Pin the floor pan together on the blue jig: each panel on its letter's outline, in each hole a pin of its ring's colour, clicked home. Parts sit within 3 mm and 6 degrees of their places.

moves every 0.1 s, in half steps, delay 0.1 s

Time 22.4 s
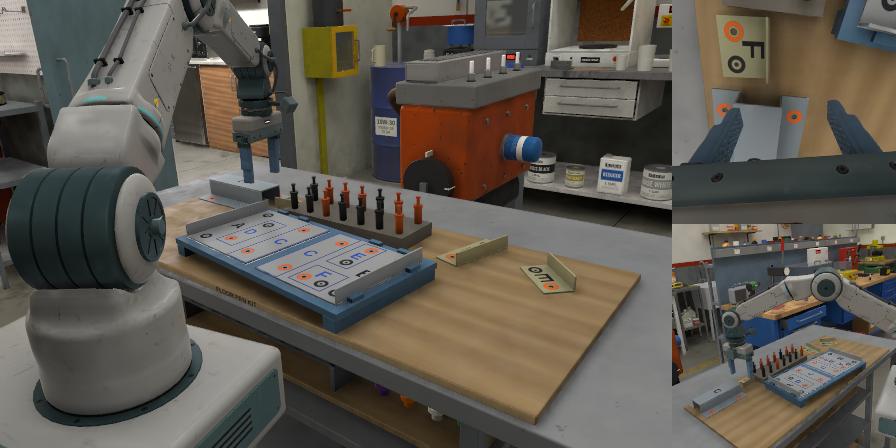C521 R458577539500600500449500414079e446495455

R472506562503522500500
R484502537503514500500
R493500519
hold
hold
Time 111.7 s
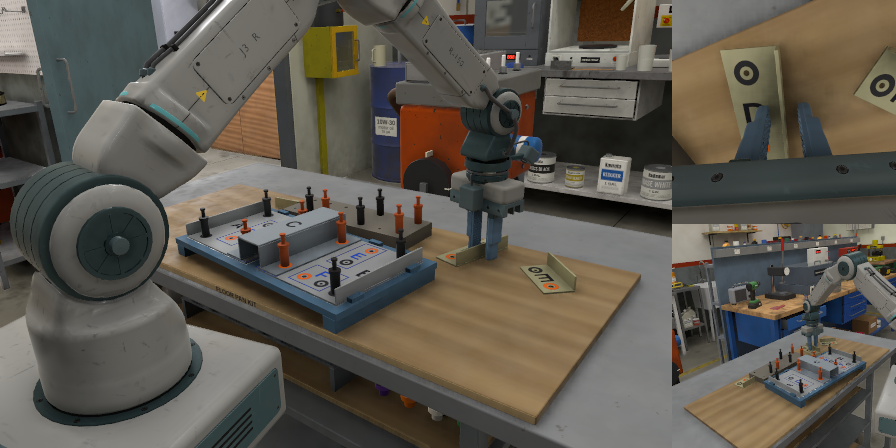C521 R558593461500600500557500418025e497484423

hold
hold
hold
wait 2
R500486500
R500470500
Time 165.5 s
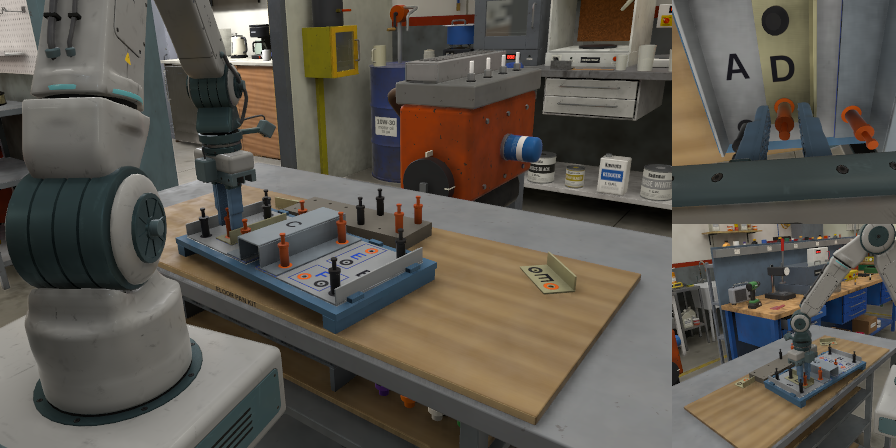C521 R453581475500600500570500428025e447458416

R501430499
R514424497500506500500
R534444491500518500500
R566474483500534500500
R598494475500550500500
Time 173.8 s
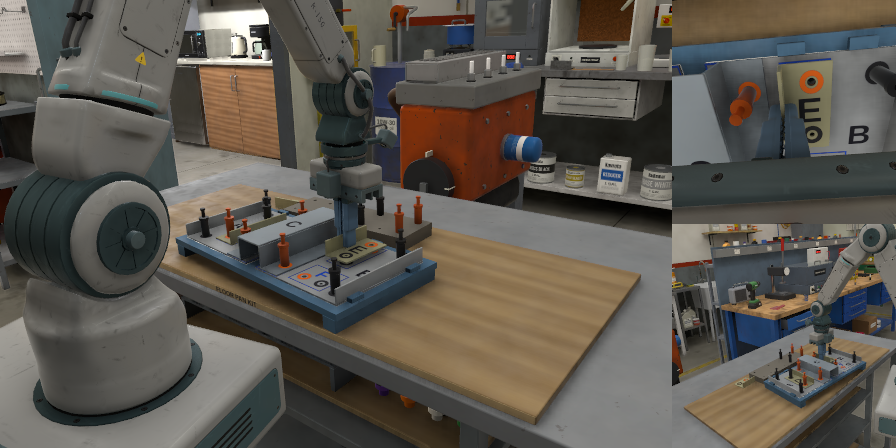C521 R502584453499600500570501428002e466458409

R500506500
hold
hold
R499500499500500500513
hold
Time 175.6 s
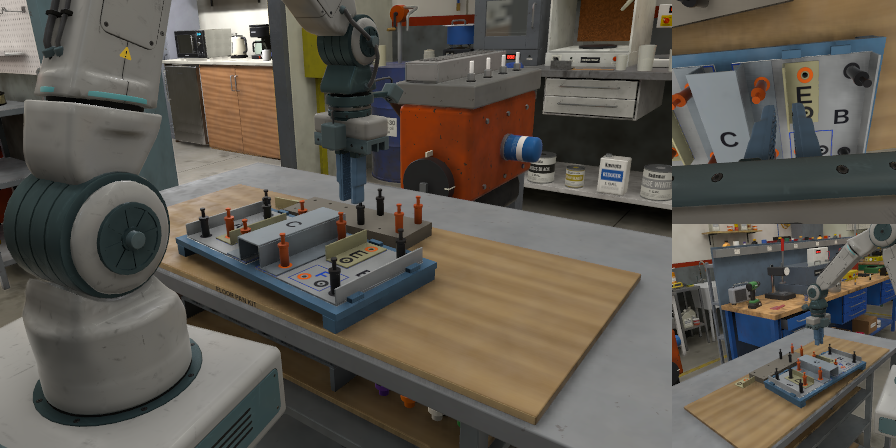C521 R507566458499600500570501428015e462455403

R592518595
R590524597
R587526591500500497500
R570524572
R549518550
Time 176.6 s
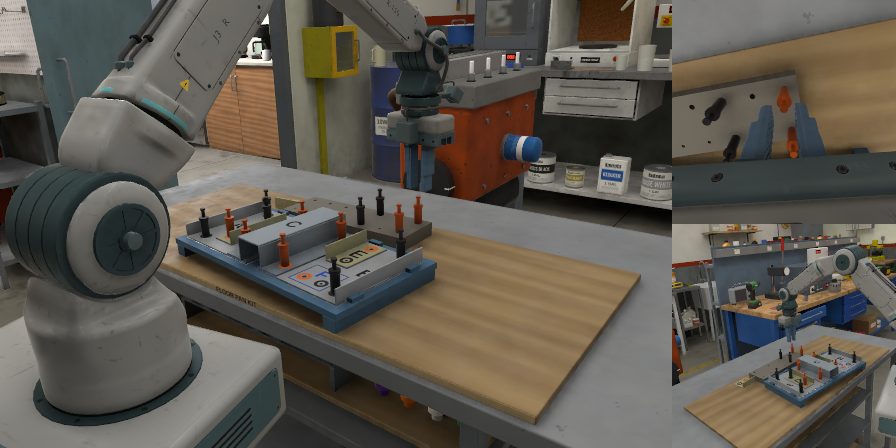C521 R535572488500600500570500428020e482477428

hold
R497506497
R497516497
R497528497
R500534500
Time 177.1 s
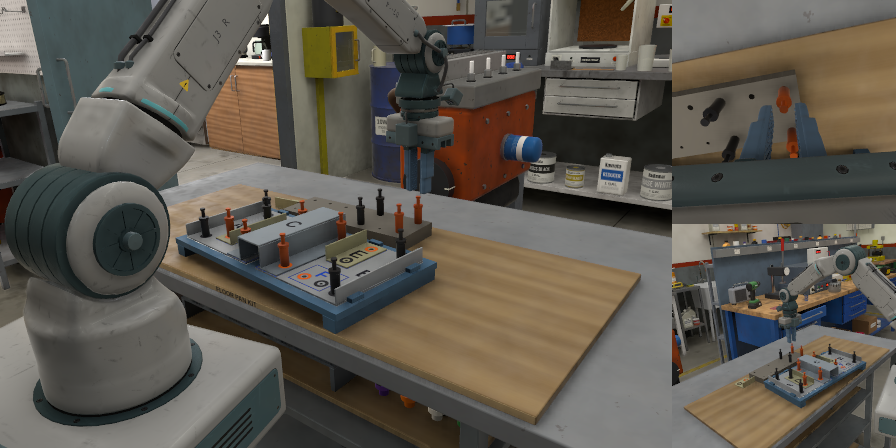C521 R535574488500600500570500428020e483477428

R500526500
R500514500
hold
hold
R500500500500500500480
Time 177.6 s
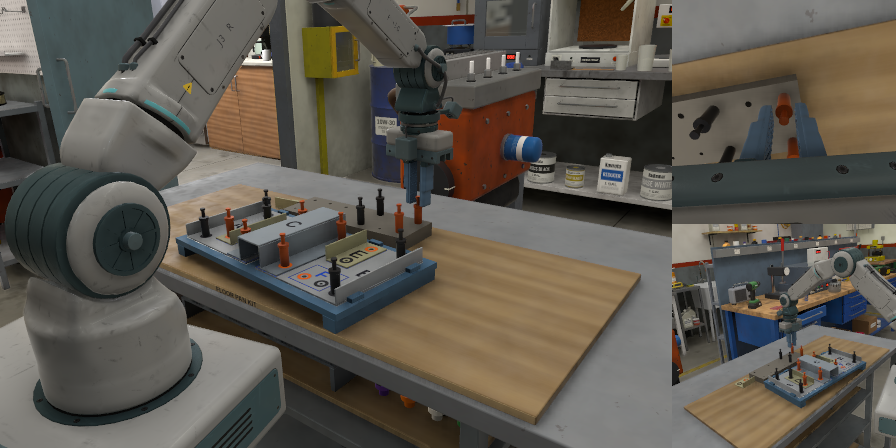C521 R535579488500600500570500428020e484479430

hold
hold
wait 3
R500486500
R500470500
R500438500
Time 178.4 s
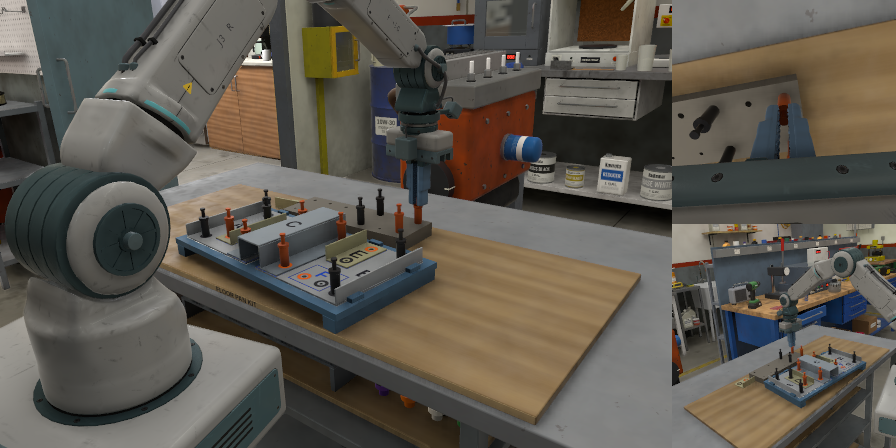C521 R535578488500600500570500428007e483479430

R500414500
R500402497
R497408492
R484436474
R466468451
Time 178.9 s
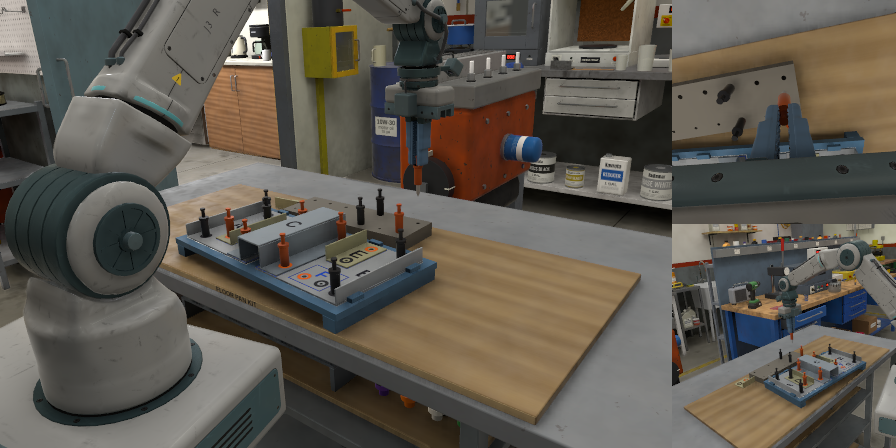C521 R535558487500600500570500428007e480472424

R447490422
R435496403
R428498390
R428500393
R441508414
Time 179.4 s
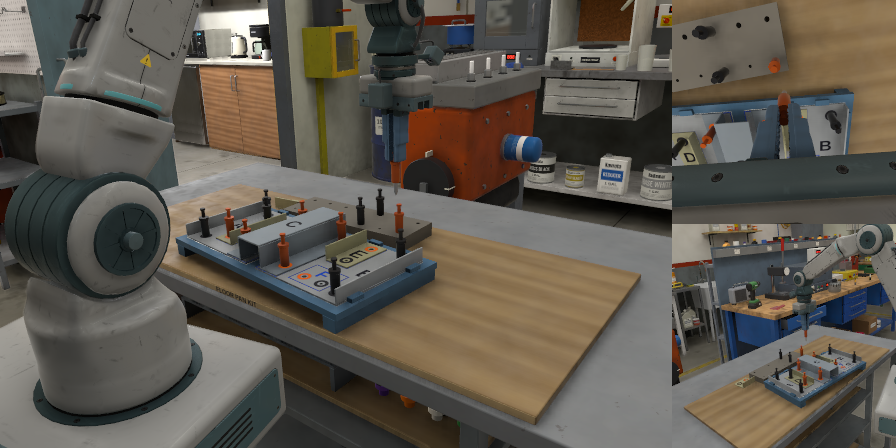C521 R521554467500600501570500428007e468458408

R459520439
R479546467
R491566486
R498564496
R500546500
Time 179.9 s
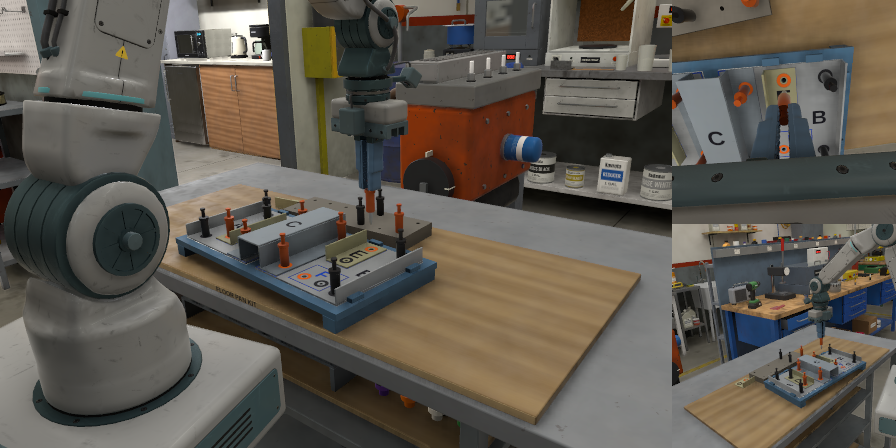C521 R512562453500600500570500428007e463454400

R500522500
R500508500
hold
hold
R500502500
R500504503
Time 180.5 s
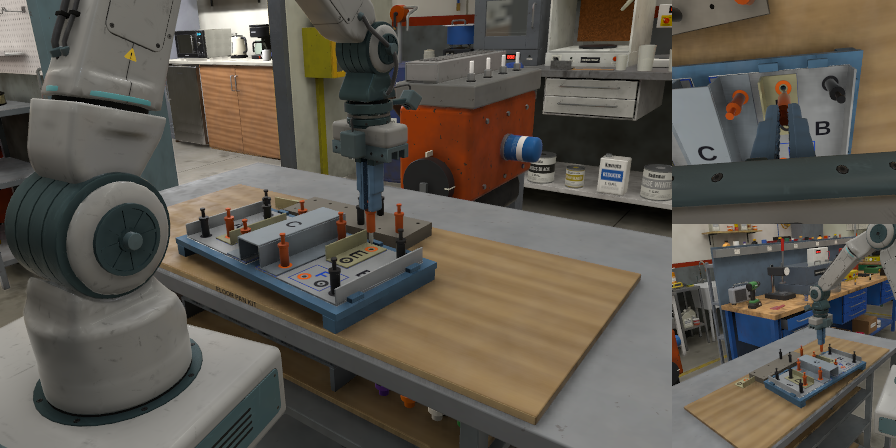C521 R512569453500600500570500428007e465456403

R500506503
R500508500
R500510500
R500512500
R500512500
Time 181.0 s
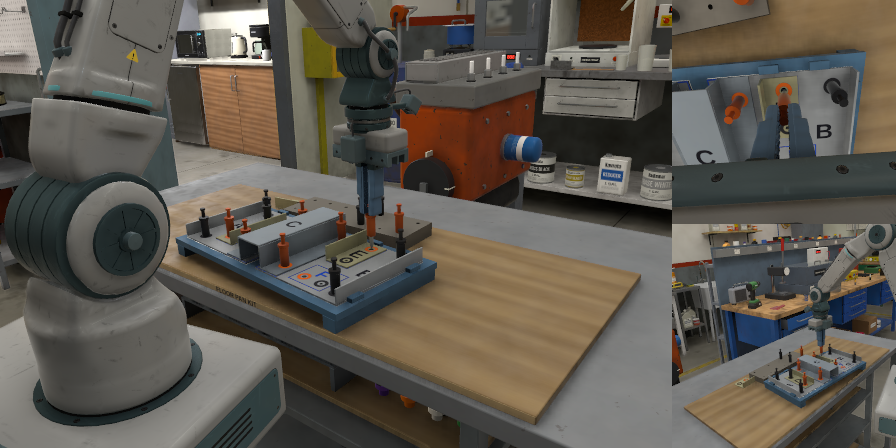C521 R512571454500600500570500428007e465456404

R499512499
R500512500
R500512500
R500512500
R500514500
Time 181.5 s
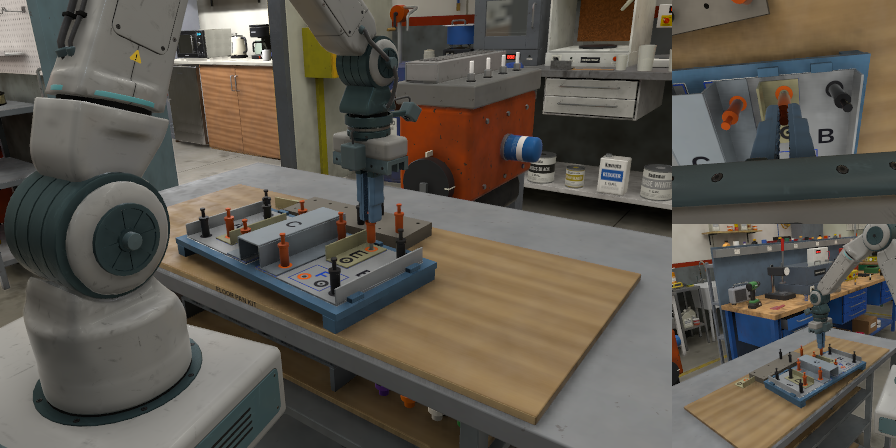C521 R512574454500600500570500428007e467457406

R500514500
R500514500
R500516500
R500520500
R500522500
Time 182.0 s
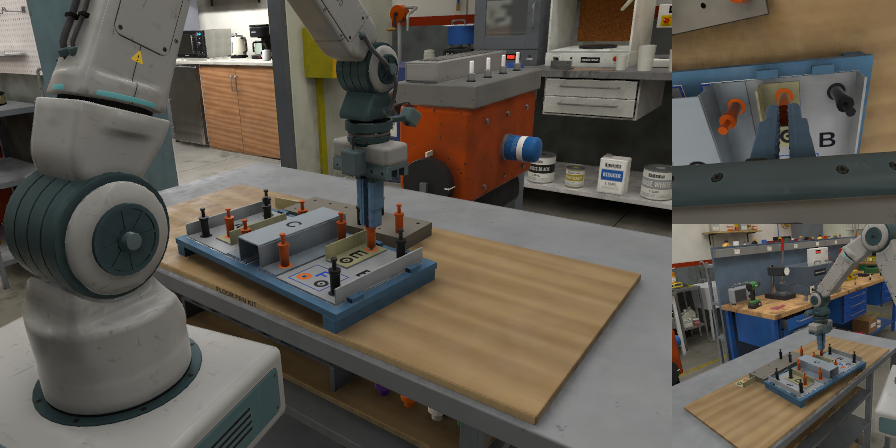C521 R512576454500600500570500428007e467458407

R500520500
R500522500
R500526500
R500530500
R500534500
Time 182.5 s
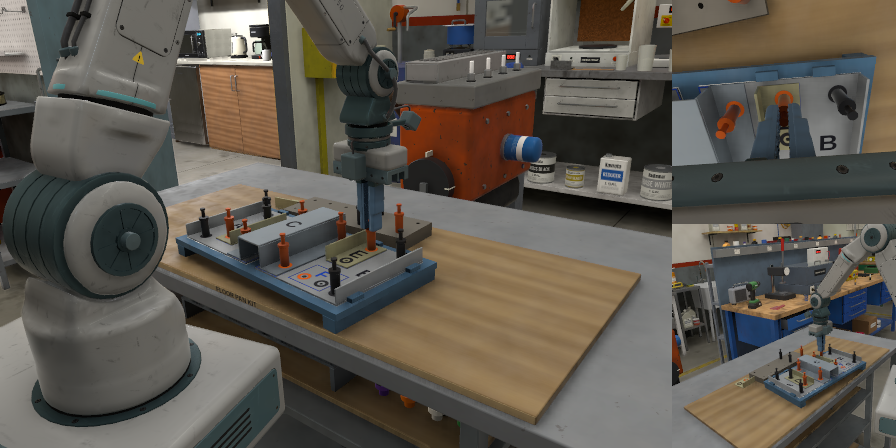C521 R512577454501600500570500429007e468458408

R501502501
hold
hold
hold
hold
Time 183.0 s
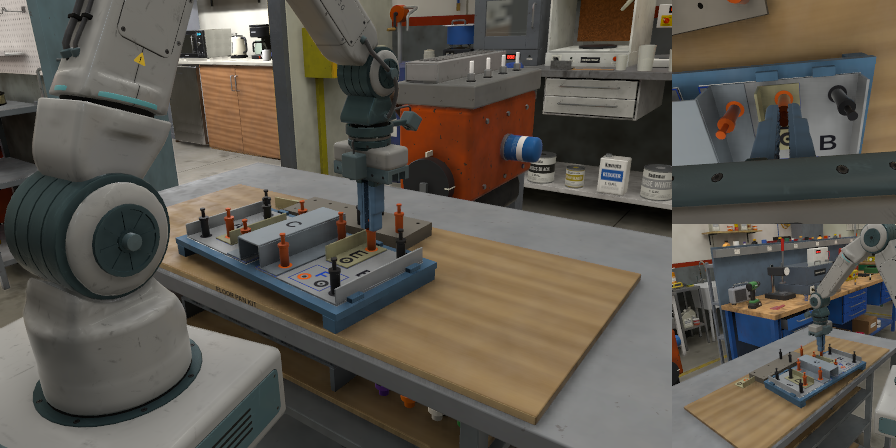C521 R512577454500600500570500428007e468458407

hold
R499498499
R499496499
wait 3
R500500500500500500500
hold
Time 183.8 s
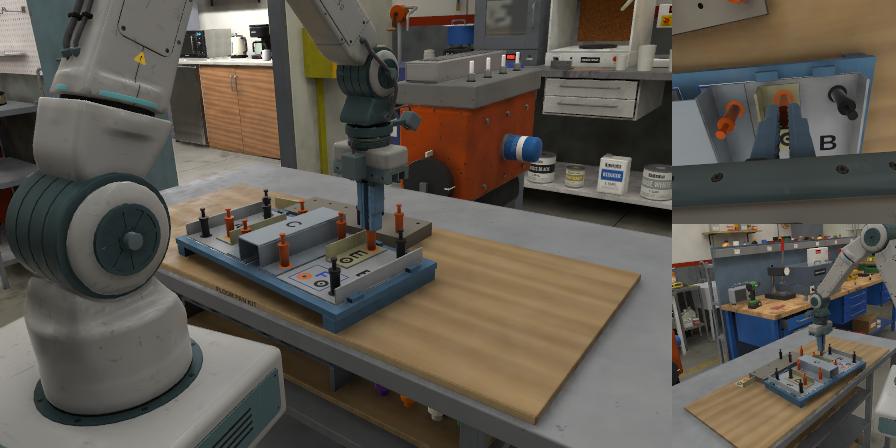C521 R512577454500600500570500428007e468458407

hold
hold
R500500500500500500510
R500500500500500500507
hold
hold
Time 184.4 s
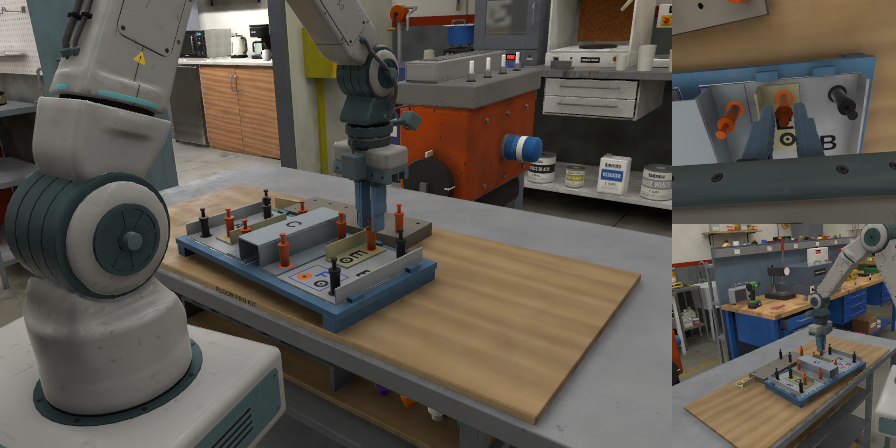C521 R512577454500600500570500428016e468458407

R500494500
R500480500
R500462503
R502448510
R505448530
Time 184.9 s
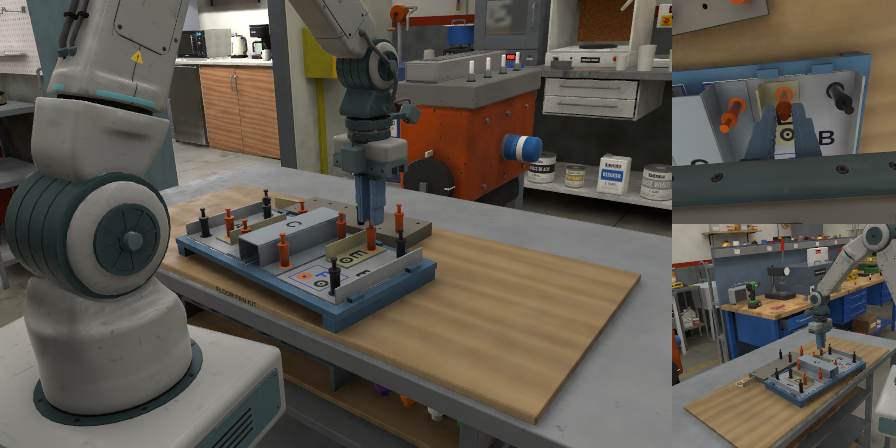C521 R512573454500600500570500428014e466457405

R509470563
R514494596
R517510621
R519518631500500500505
R518522633
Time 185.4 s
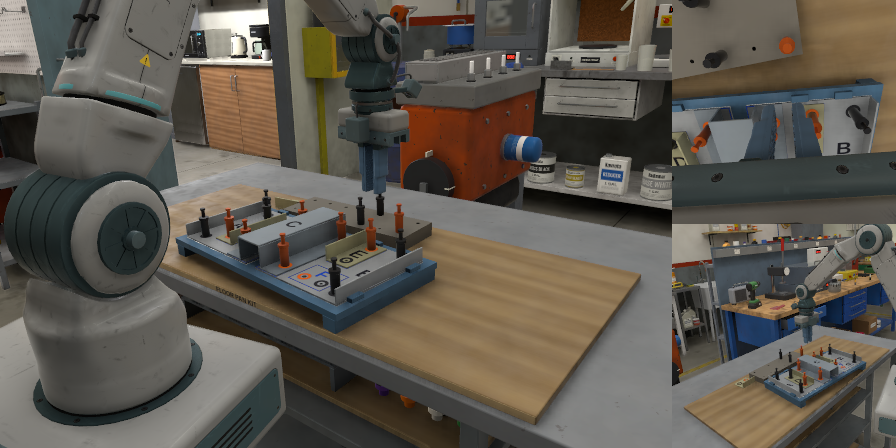C521 R515567472500600500570500428014e468461414

R516526623
R513522600
R509518569
R505508535
R503504511
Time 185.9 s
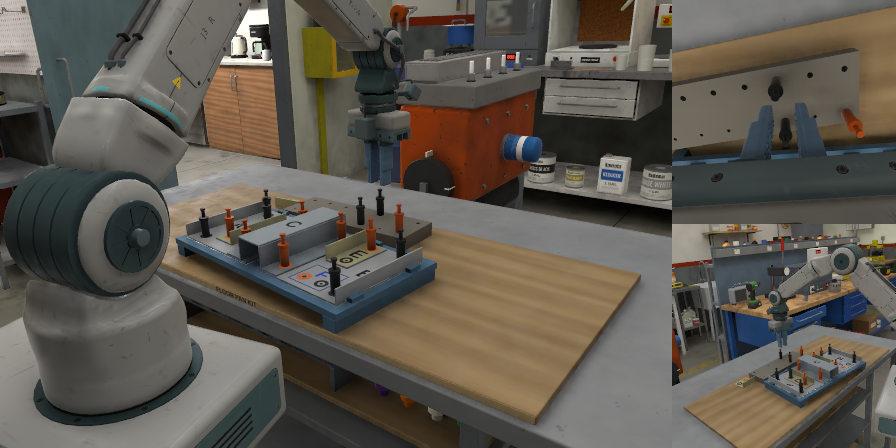C521 R518572499500600500570499428019e475476433

R501500501
hold
hold
R501506501
R500516503
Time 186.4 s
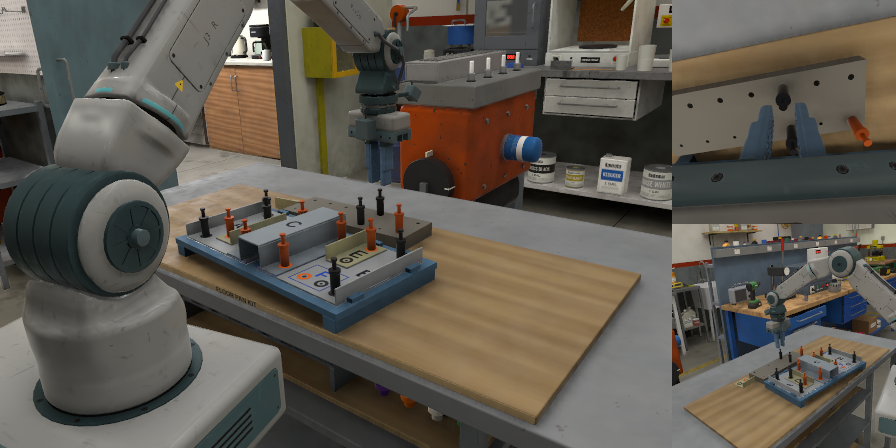C521 R519572501500600500570500428019e475478434

R500528503
R500534500
R500526500
R500514500
hold
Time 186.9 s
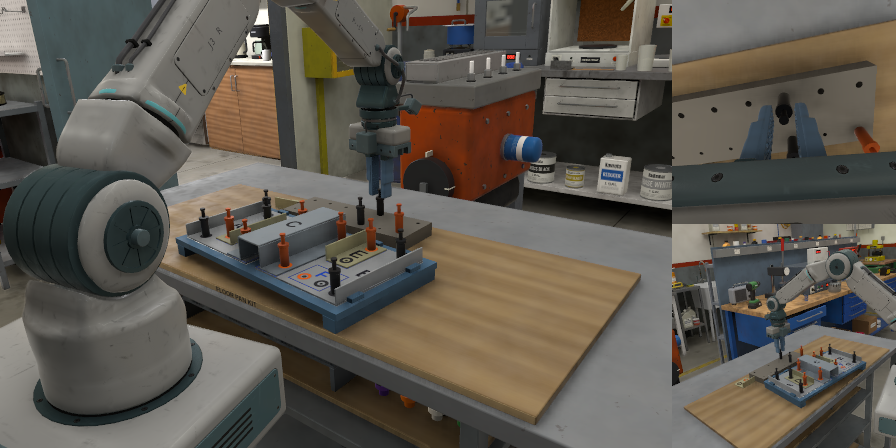C521 R519579501500600500570500428019e476480436

hold
R501500499500500500480
hold
hold
hold
hold
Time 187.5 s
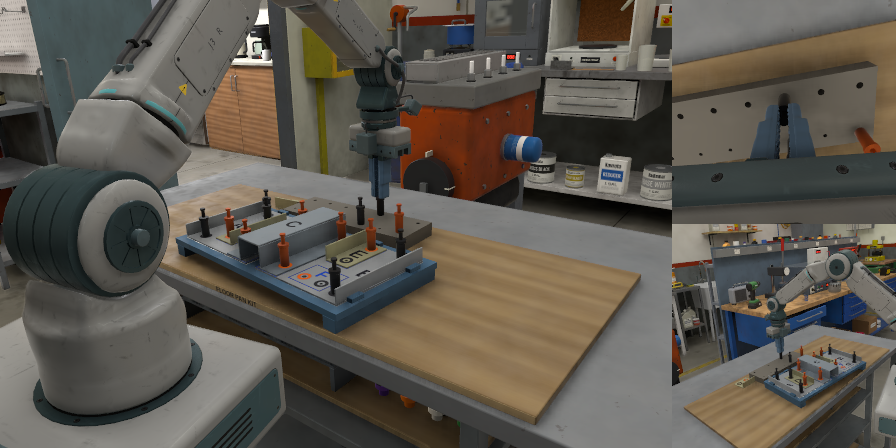C521 R519579501500600500570500428007e476480436

hold
R500486500
R500470500
R500438500
R499416499
R497414492
R492432476
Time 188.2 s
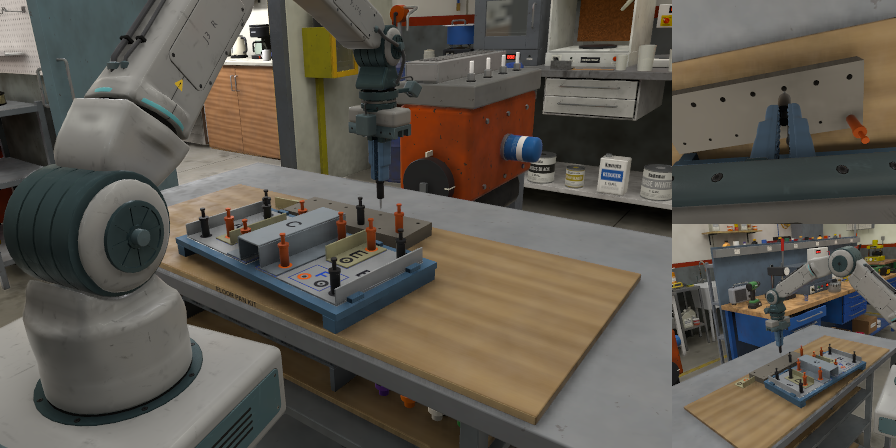C521 R519568501501600500570500428007e475476433

R484462447
R476484414
R467496386
R463498374
R461500369
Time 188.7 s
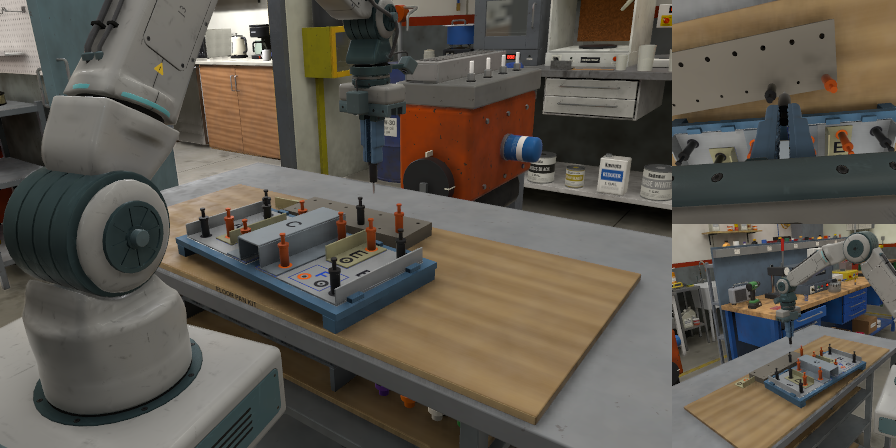C521 R514559485501600501570500428007e469464419

R462500368
R464498372
R466500379
R472510405
R480524434
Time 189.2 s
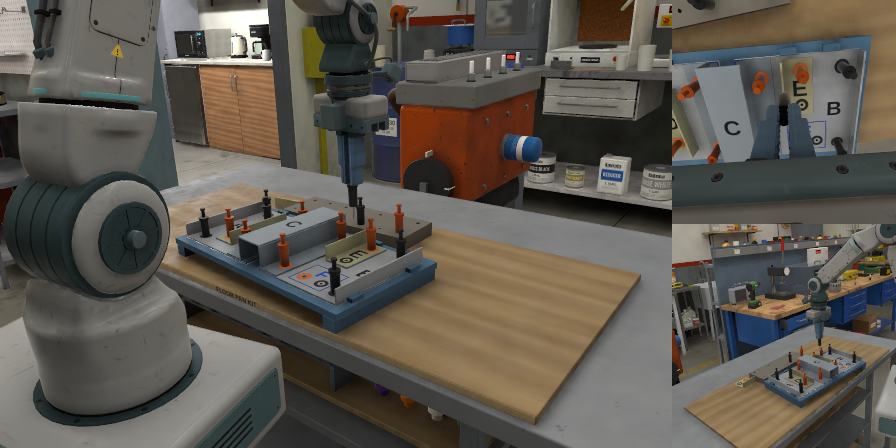C521 R505559453501600501570500428007e458452396

R491542466
R498552487
R501540499
R501520501
hold
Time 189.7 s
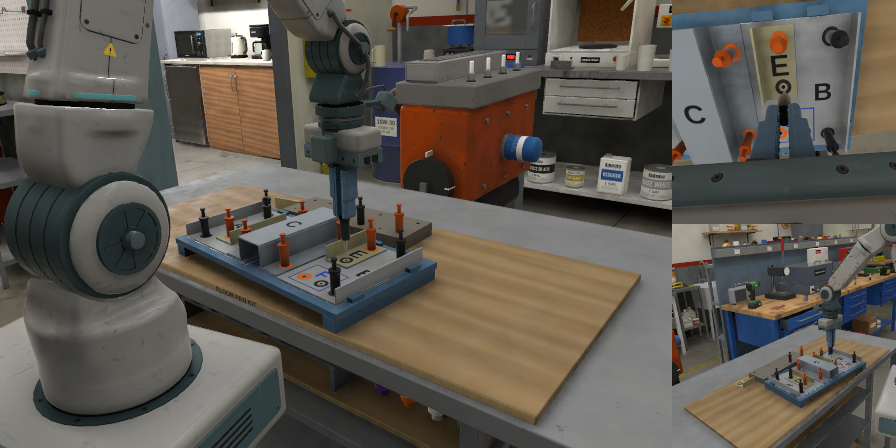C521 R502568444500600500570500428007e458452395

R500500500
hold
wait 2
R499500501
R499504501
R499508501
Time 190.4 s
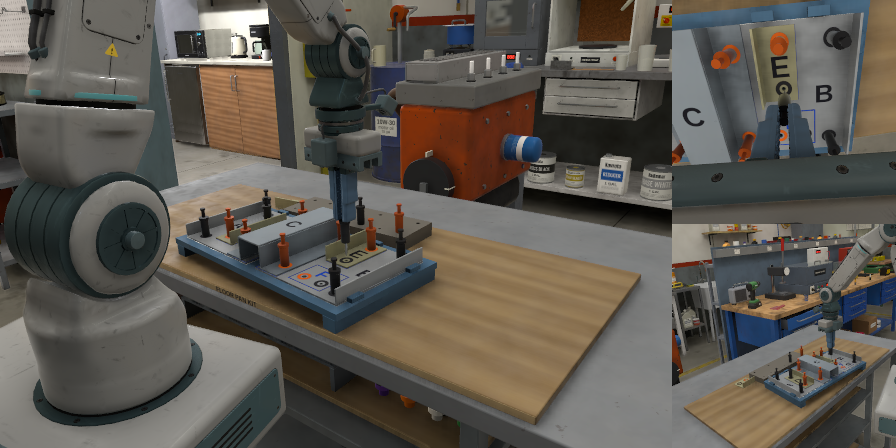C521 R502569444500600500570500428007e458452395

R500510500
R500512500
R499512499
R500512500
R500512500
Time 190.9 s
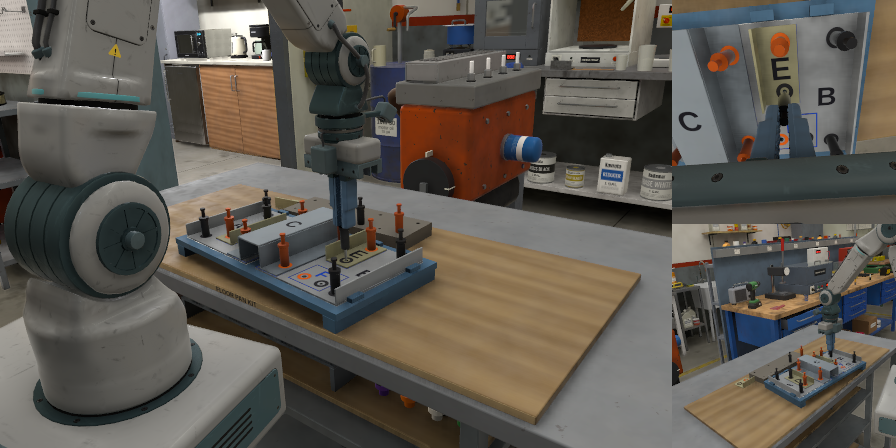C521 R502572444500600500570500428007e459452397

R500512500
R500512500
R499514499
R499518499
R499518499
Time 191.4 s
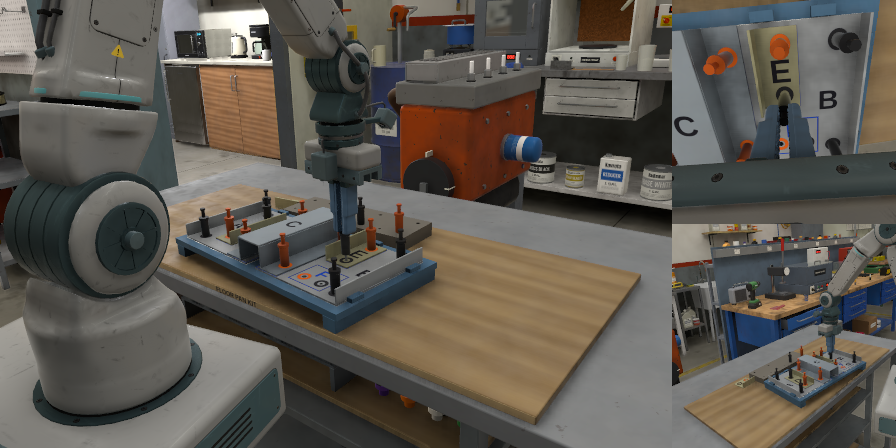C521 R502574444500600500570500428007e460453398

R500516500
R500520500
R500524500
R499526499
R499530499
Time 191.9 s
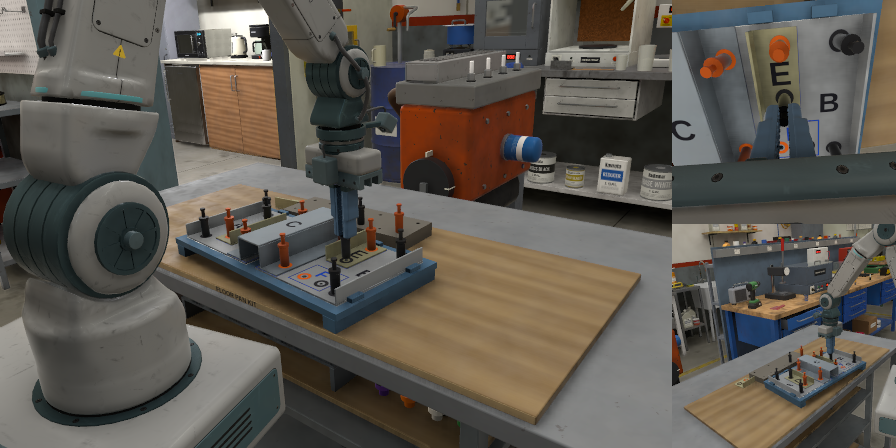C521 R502576444501600501570500428007e461453399

R499526499
R497528500
R497532500
R501502501500500500500
R500502500499500501500
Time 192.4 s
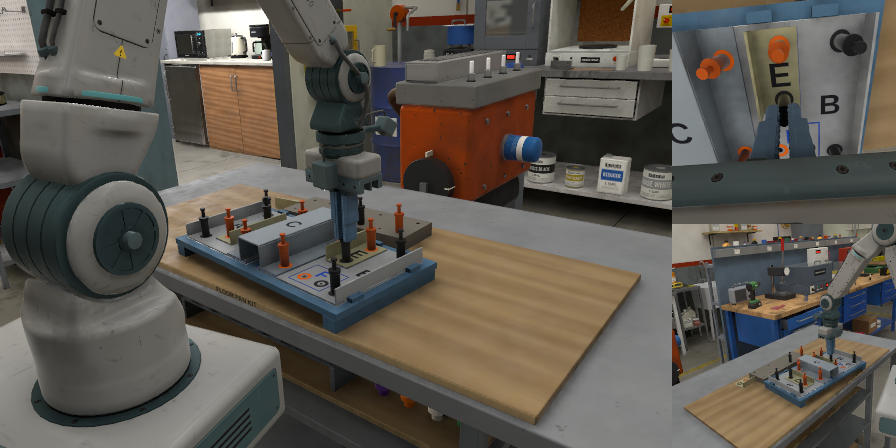C521 R502577444501600501570500428007e462454400

hold
hold
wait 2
R497500500
R497498500
hold
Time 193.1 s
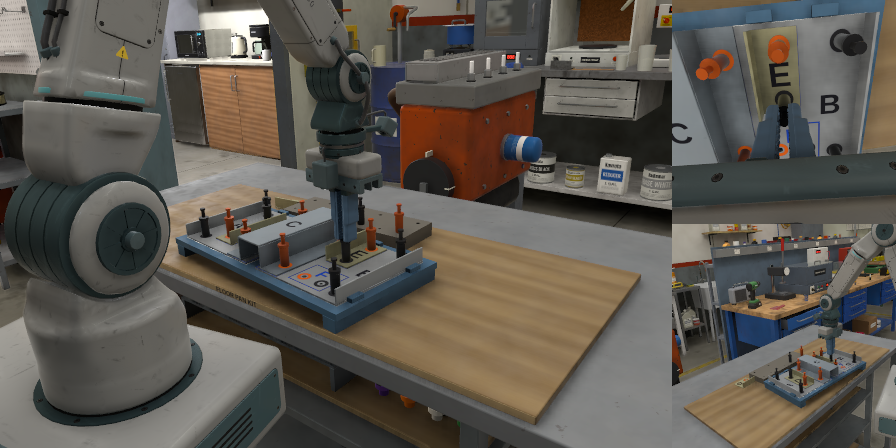C521 R502577444501600500570500428007e461454400

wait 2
R497496500500500503510
R497496500500500503507
hold
R500500500500500500500
R501494501
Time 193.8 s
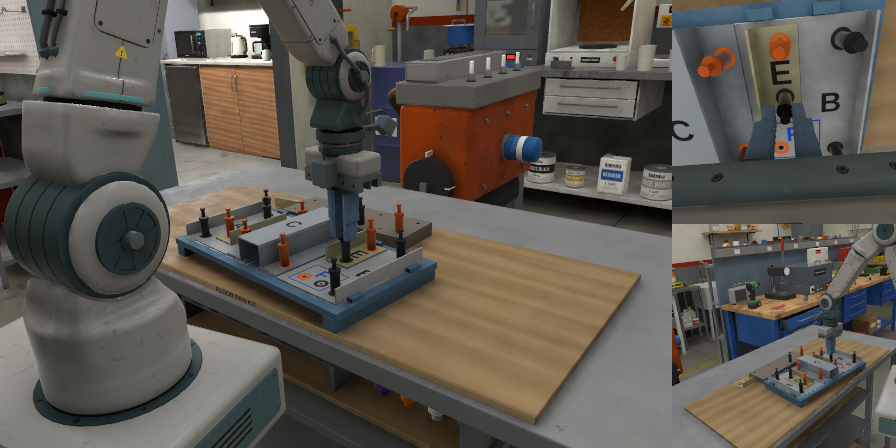C521 R502576444500600500570500428014e461454399

R500480500
R499462504500502500500
R496446510500504500500
R490450531500514500500
R479472563500528500500
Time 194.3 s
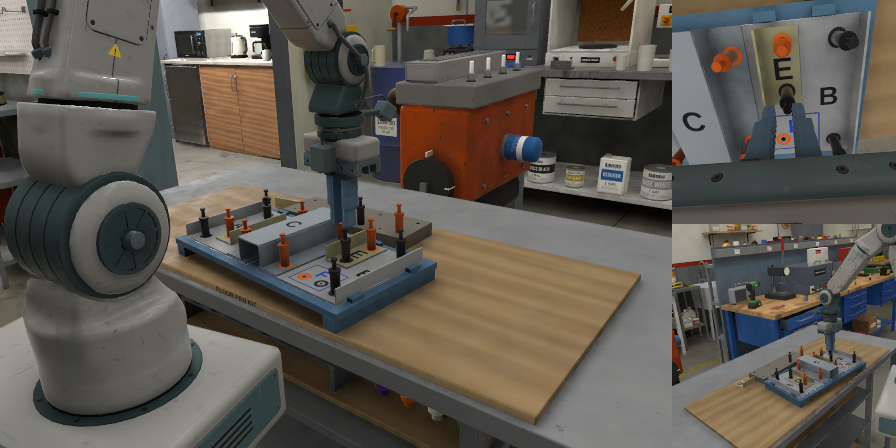C521 R501569445500600500569500428014e458452396

R467496596499542501500
R461510617499552501500
R457518627500558500511
R455522629500560500500
R455524631500560500500
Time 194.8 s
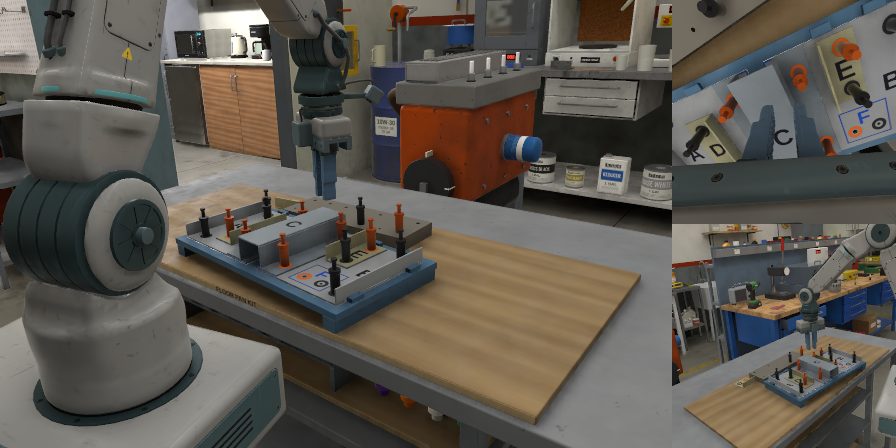C521 R494567468500600500538500407025e458456408

R457526630501560499500
R457526630501560499500
R454526630500560500500
R457524630500560500500
R457526630501560499500
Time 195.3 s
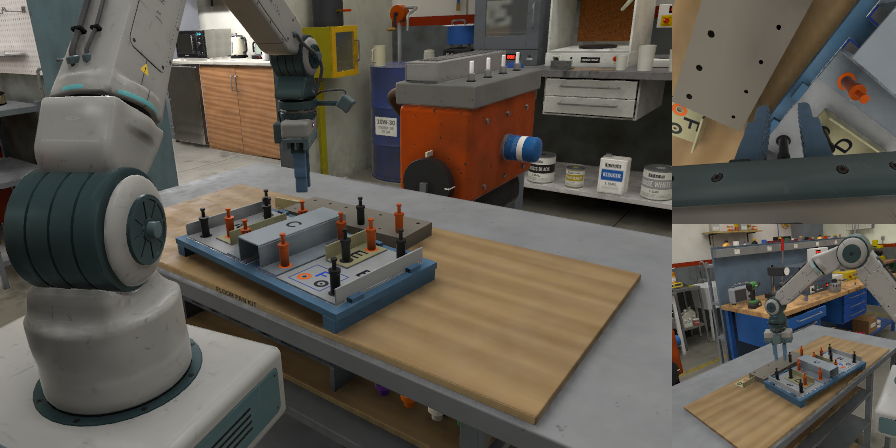C521 R482573502500600499486499401025e454470433

R459524621501556499500
R465524607501548499500
R475518578503536500500
R487512546503522500500
R496504518501510501500
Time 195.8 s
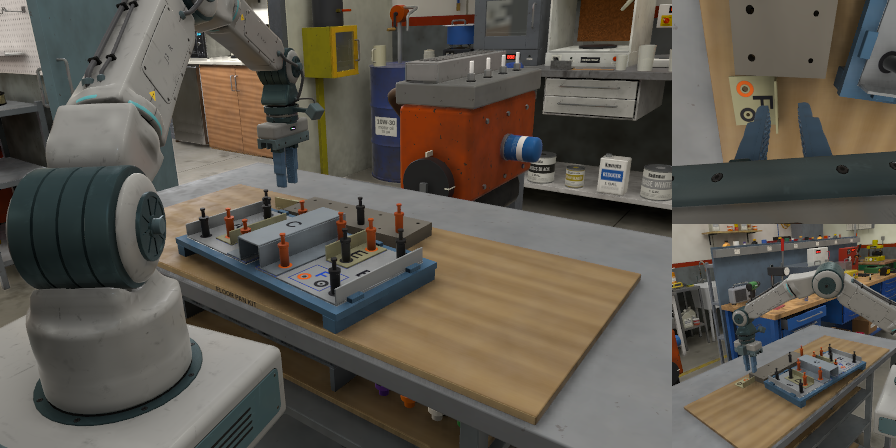C521 R472579530500600499445500417025e448490452

hold
hold
R500498500
hold
R500500500
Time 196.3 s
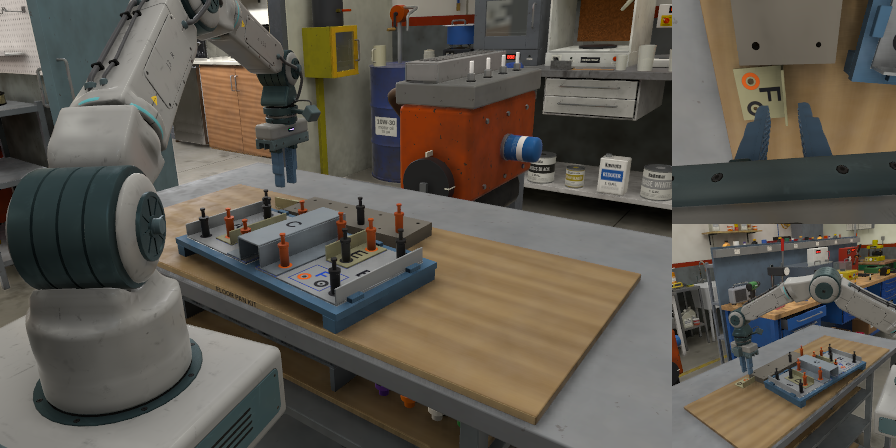C521 R472580533500600500441500419025e448492453

R500506500
R499512499
R497528500
R499546499
R500556500
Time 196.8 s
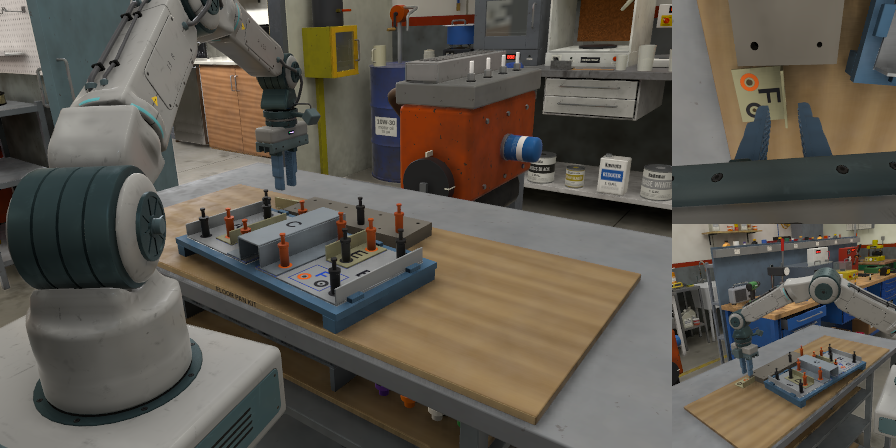C521 R471582533500600500441500419025e448493454

R500550500
R500532500
R501516499
hold
hold
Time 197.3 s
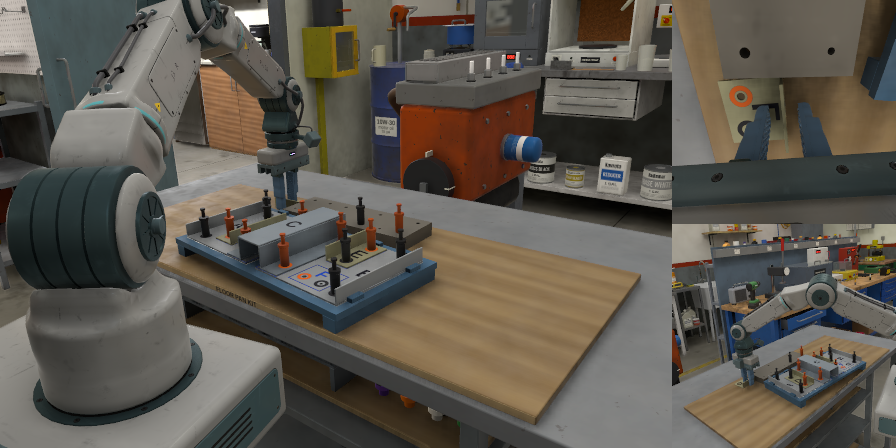C521 R471593533500600500441500419025e448497456

R500498500500502500474
hold
hold
hold
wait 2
R500488500
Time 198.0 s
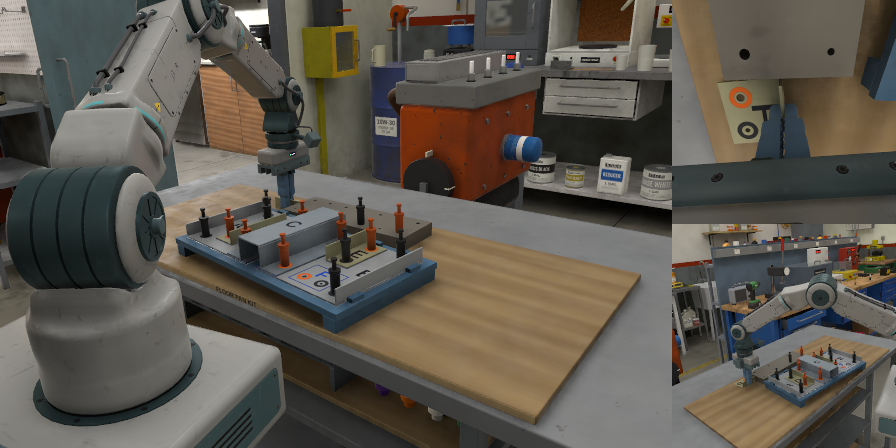C521 R471593533500600500441500420002e448497456

R500470500
R500438500
R500412500
R500396500
R501398499500496500500
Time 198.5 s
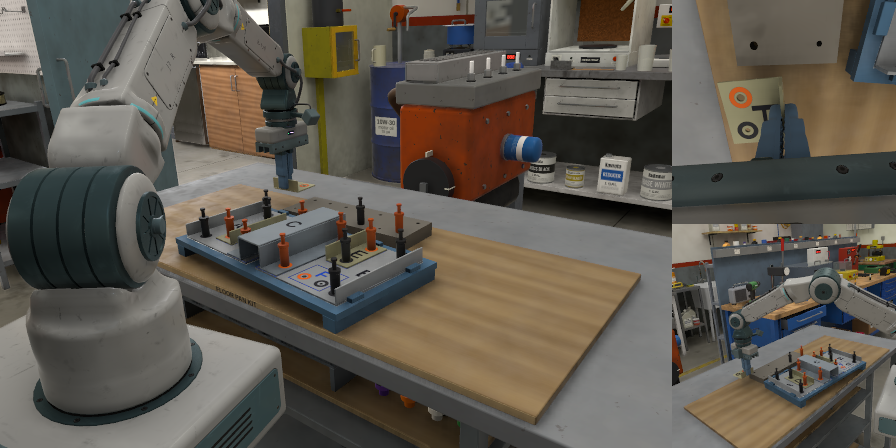C521 R471579533500600500440500420002e448493454

R504420487500486500500
R509446470500472500500
R517474439500448500500
R523490414500426500500
R527496396500412500500
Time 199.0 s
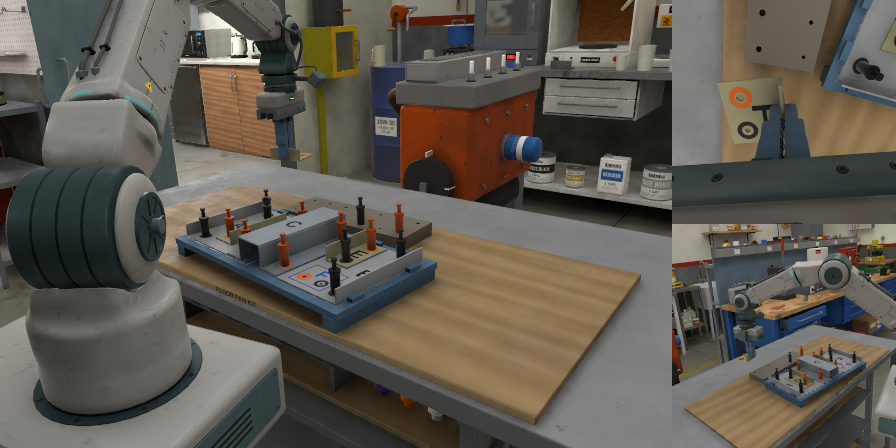C521 R474564524500600500464500407002e448482446

R528498392500404500500
R528498389500402500500
R528500389500400500500
R528498389500400500500
R530498390499400501500
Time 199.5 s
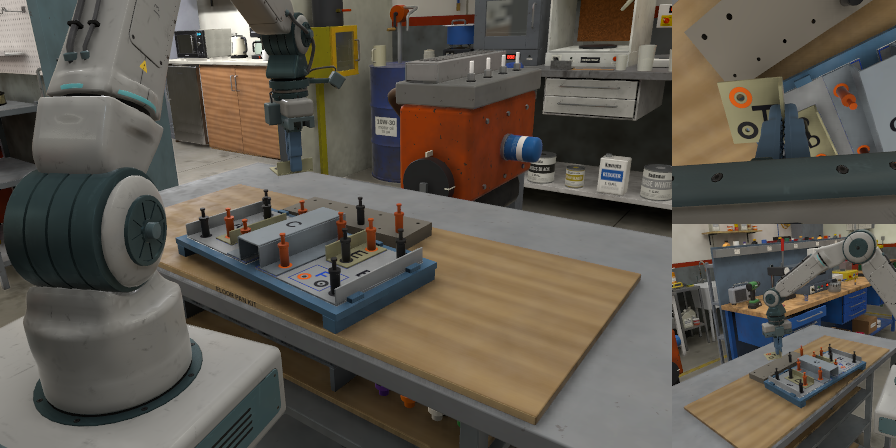C521 R481564497500600501546501411002e455465425

R530498390499402501500
R530500390500402500500
R528500389500400500500
R528498389500400500500
R530498390500400500500
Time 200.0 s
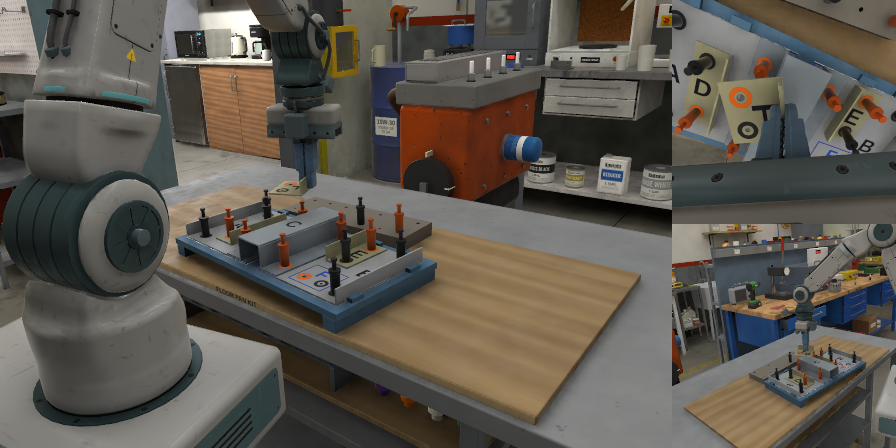C521 R488564468500600501598500478002e458455405

R530498390500402500500
R530500393500404500500
R526502400500410500500
R521512423499428499500
R513528446499450499500
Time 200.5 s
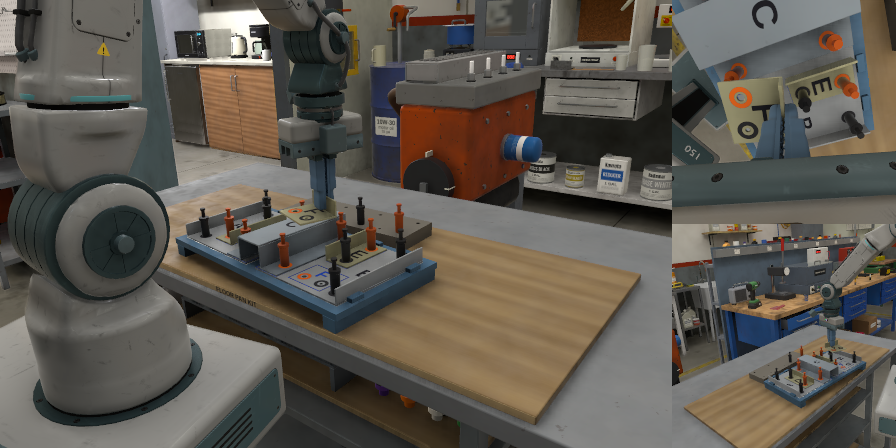C521 R495564442500600501583500557002e455450388

R509556473500472500500
R503574489
R501572499
R500554500
R500528500
